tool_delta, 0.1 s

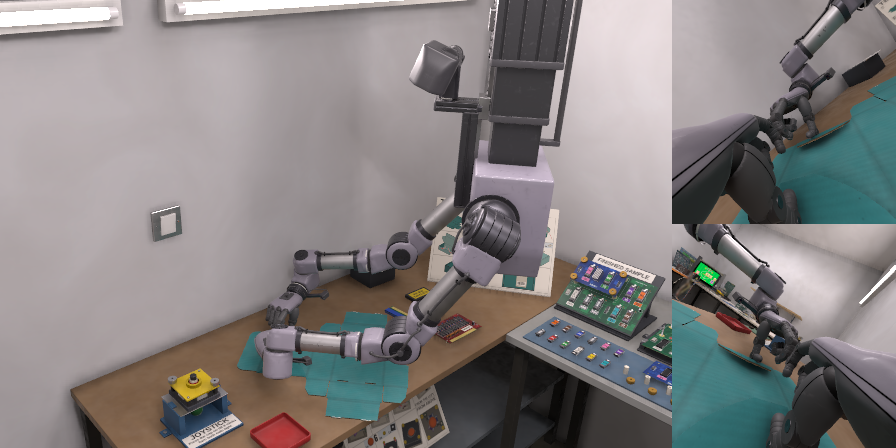R -139 1091 1643, -19 84 -51, -42 -54 -73, 29, tips 15 16 108, 24 77 109, 5 43 74, -11 40 66, -27 38 60. L -149 1091 1559, -7 84 54, 23 54 -81, 29, tips 15 -16 108, 24 -77 110, 5 -44 75, -11 -40 67, -27 -37 59. Base. Camera 1119, 1 40 92, 100 -2 0

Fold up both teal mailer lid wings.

R500497504497500501502t500498501i500500500m500500500r500500500l500500500 L500504505502500500501t500502501i500500500m500500499r500499500l500500500
